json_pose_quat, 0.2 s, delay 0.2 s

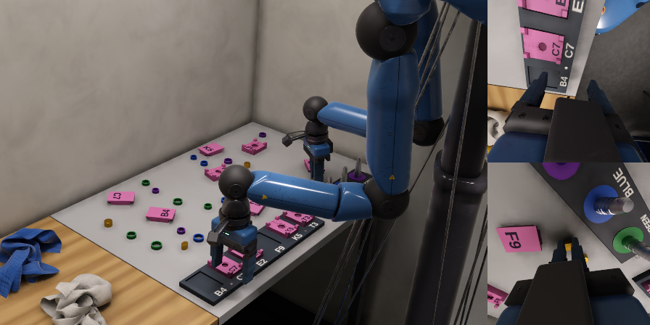R 265 -289 22, -10 -7 -99, -57 82 0, 14. L 331 300 66, 0 0 -100, -94 35 0, 80. Base. Camera -34 1447 966, 26 -85 -46, -95 -32 5
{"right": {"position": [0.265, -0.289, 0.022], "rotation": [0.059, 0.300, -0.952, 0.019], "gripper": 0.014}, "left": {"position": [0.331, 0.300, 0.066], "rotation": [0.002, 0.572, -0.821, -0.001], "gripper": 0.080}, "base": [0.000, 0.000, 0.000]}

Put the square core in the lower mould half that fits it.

{"right": {"position": [0.268, -0.274, 0.057], "rotation": [0.057, 0.360, -0.931, 0.023], "gripper": 0.008}}
